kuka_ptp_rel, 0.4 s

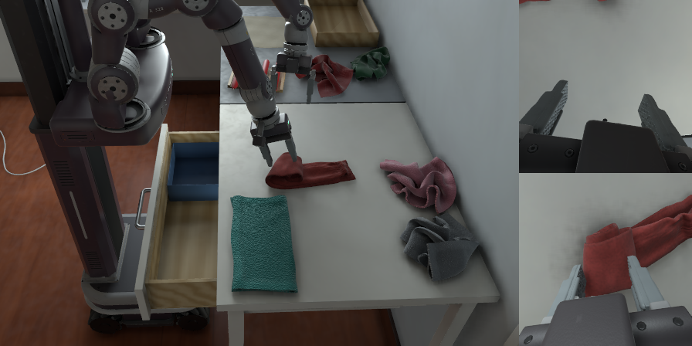R joints -6 10 58 91 -67 5 -12, 447 -164 187, 32 -4 -94, 94 -11 33, 56. L joints -10 38 19 83 29 44 -117, 488 38 243, -7 -34 -94, -97 25 -2, 94. Torso joints 676. Base. Camera 320 -1126 1015, 5 74 -67, 100 -5 2

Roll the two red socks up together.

R: PTP_REL {A1 -0.22, A2 -3.95, A3 13.07, A4 -11.04, A5 -3.07, A6 0.72, A7 3.13}
L: GRIP(93.6)
